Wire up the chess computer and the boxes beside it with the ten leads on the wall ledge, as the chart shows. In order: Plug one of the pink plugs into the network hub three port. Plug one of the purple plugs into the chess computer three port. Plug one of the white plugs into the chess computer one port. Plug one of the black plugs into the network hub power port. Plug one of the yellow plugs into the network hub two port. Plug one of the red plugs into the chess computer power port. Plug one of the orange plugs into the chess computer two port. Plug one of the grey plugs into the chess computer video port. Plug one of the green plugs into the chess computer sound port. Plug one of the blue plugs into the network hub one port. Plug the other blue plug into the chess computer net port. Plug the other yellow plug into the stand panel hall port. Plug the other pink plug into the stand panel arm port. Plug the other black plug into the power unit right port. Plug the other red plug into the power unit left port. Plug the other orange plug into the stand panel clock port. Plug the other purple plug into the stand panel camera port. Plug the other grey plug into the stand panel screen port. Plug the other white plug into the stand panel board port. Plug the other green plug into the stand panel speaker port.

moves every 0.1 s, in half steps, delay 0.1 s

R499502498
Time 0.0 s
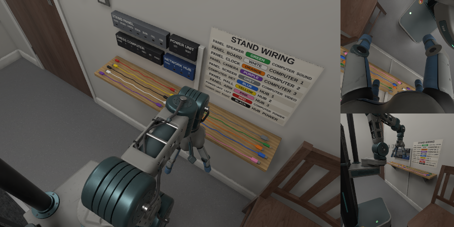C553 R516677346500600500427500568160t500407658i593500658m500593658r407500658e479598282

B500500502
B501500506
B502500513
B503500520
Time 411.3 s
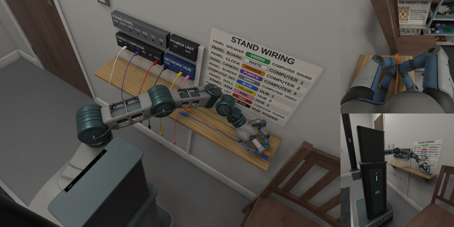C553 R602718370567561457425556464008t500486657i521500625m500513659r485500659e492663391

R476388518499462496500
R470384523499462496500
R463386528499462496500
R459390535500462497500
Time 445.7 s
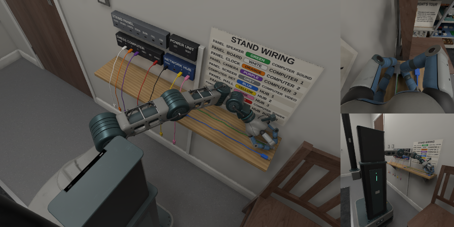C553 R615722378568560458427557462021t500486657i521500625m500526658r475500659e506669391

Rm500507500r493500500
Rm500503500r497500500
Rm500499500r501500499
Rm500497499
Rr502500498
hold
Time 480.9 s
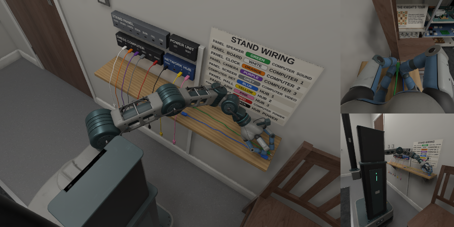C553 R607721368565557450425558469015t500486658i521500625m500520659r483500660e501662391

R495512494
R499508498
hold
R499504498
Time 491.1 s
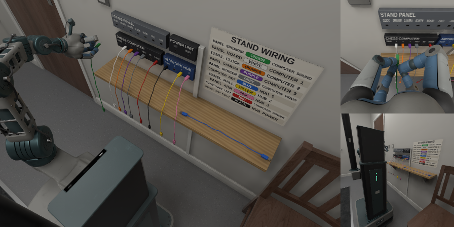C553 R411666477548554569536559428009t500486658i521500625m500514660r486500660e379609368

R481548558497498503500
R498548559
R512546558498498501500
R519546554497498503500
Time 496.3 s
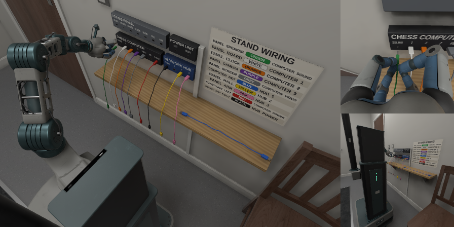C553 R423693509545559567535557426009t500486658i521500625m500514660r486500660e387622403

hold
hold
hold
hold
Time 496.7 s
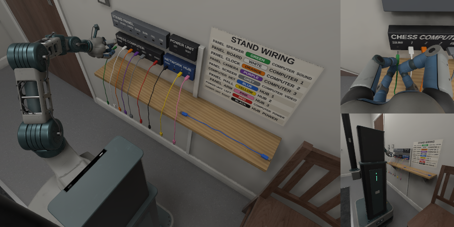C553 R423693509545559567535557426009t500486658i521500625m500514660r486500660e387622403

hold
hold
hold
hold
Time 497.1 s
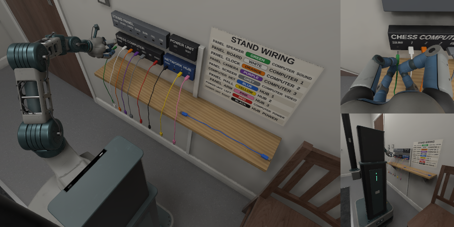C553 R423693509545559567535557426009t500486658i521500625m500514660r486500660e387622403

hold
hold
hold
hold
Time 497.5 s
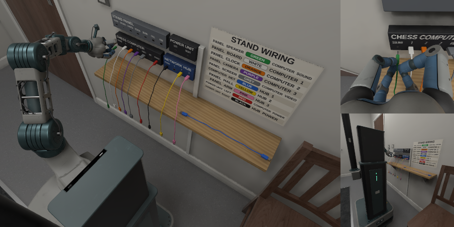C553 R423693509545559567535557426009t500486658i521500625m500514660r486500660e387622403

hold
hold
hold
hold
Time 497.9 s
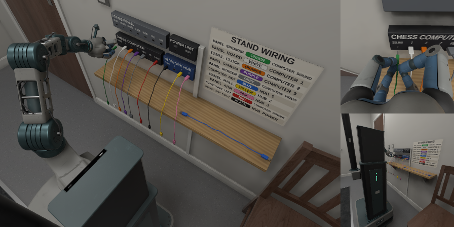C553 R423693509545559567535557426009t500486658i521500625m500514660r486500660e387622403

hold
hold
hold
hold
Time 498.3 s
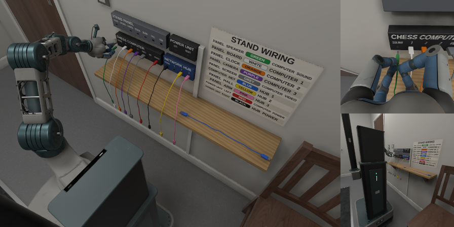C553 R423693509545559567535557426009t500486658i521500625m500514660r486500660e387622403

hold
hold
hold
hold
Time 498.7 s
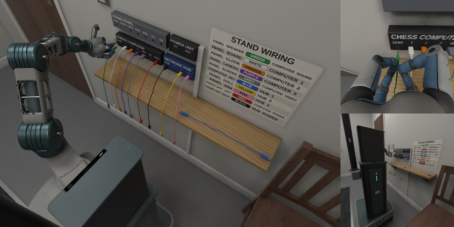C553 R423693509545559567535557426009t500486658i521500625m500514660r486500660e387622403

hold
hold
hold
hold
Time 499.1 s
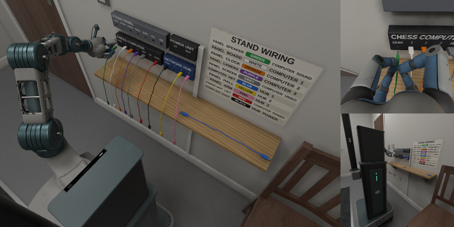C553 R423693509545559567535557426009t500486658i521500625m500514660r486500660e387622403

hold
hold
hold
hold
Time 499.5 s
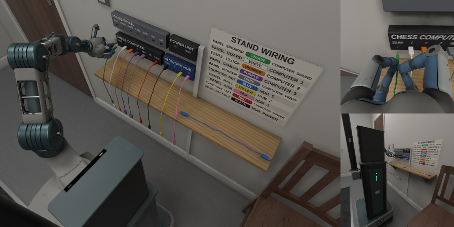C553 R423693509545559567535557426009t500486658i521500625m500514660r486500660e387622403

hold
hold
hold
hold
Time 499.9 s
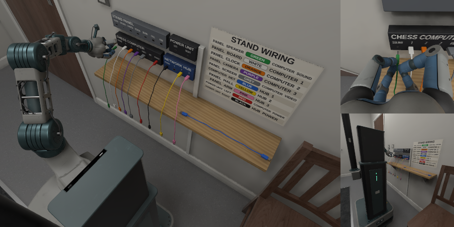C553 R423693509545559567535557426009t500486658i521500625m500514660r486500660e387622403

hold
hold
hold
hold
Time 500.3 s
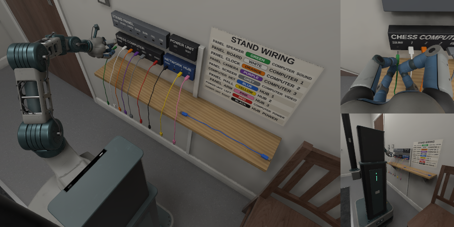C553 R423693509545559567535557426009t500486658i521500625m500514660r486500660e387622403

hold
hold
hold
hold
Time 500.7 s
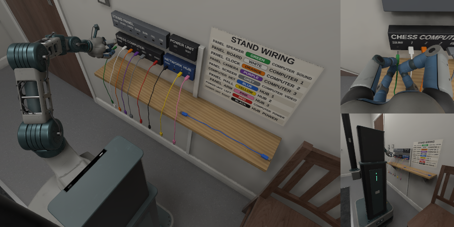C553 R423693509545559567535557426009t500486658i521500625m500514660r486500660e387622403

hold
hold
hold
hold
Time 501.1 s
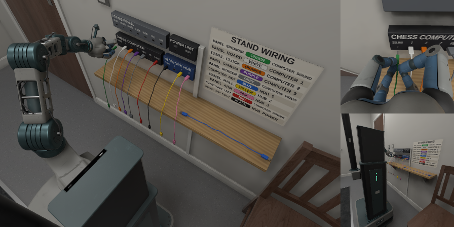C553 R423693509545559567535557426009t500486658i521500625m500514660r486500660e387622403

hold
hold
hold
hold
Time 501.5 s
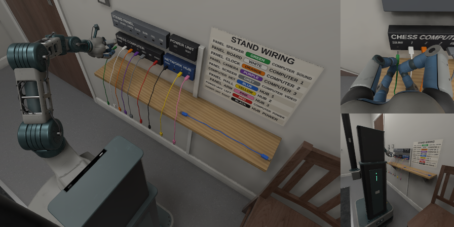C553 R423693509545559567535557426009t500486658i521500625m500514660r486500660e387622403

hold
hold
hold
hold
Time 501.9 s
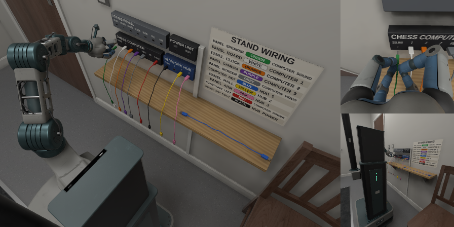C553 R423693509545559567535557426009t500486658i521500625m500514660r486500660e387622403

hold
hold
hold
hold
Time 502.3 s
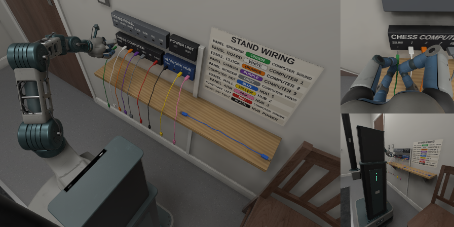C553 R423693509545559567535557426009t500486658i521500625m500514660r486500660e387622403

hold
hold
hold
hold
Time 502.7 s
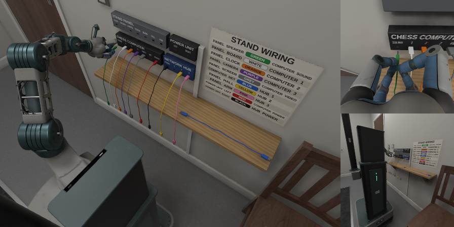C553 R423693509545559567535557426009t500486658i521500625m500514660r486500660e387622403

hold
hold
hold
hold
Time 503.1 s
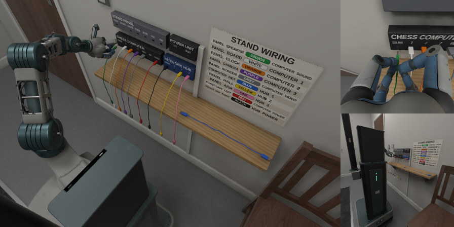C553 R423693509545559567535557426009t500486658i521500625m500514660r486500660e387622403

hold
hold
R503500503497500500500
R505500506496498501500
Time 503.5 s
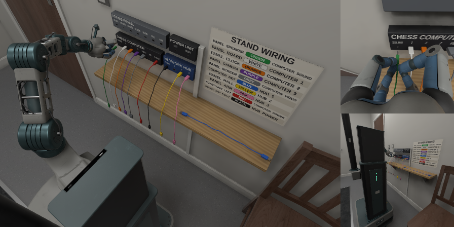C553 R423693509545559567535557426009t500486658i521500625m500514660r486500660e387622404

R508500509495498504500
R507498512494498505500
R507498512494500505500
R509498511494500505500
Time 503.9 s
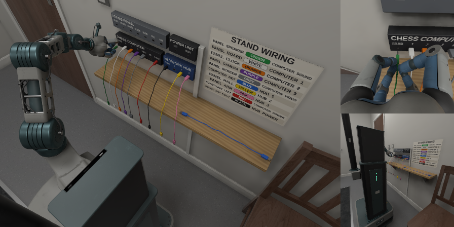C553 R425693511543563565534555424009t500486658i521500625m500514660r486500660e389623406

R506498510
R508500509
R506500508
R506500508
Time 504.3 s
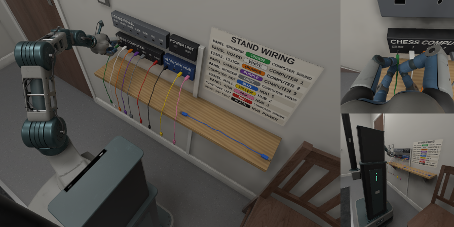C553 R426693513542565563533554422009t500486658i521500625m500514660r486500660e391623407

R504500507
R505500506
hold
hold
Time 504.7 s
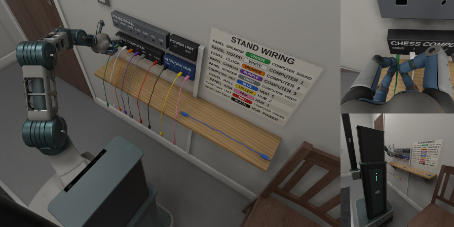C553 R427693514542566563533553422009t500486658i521500625m500514660r486500660e391624408

hold
Rm500498498r501500498
Rm500489494r512500494
Rr512500494
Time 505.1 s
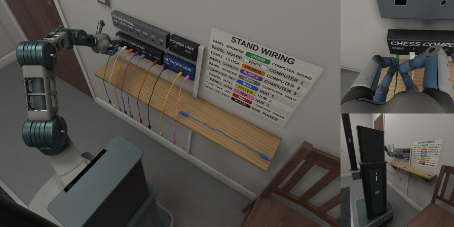C553 R427693514542566563533554422010t500486658i521500625m500515660r486500660e391624408

Rm500489495r511500495
hold
hold
hold
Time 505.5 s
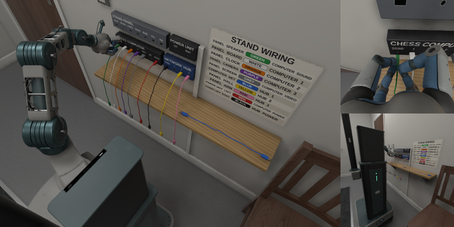C553 R427693514542566563533554422009t500486658i521500625m500514660r486500659e391624408

hold
hold
R504498505
R506498508
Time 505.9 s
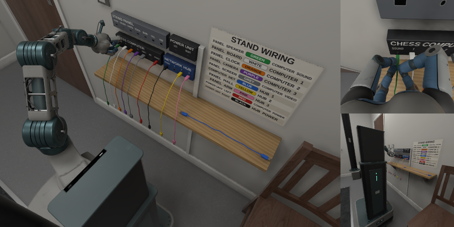C553 R427693514542566563533554422009t500486658i521500625m500514660r486500659e391624408

R511498509
R515498511
R512498511
R514496514
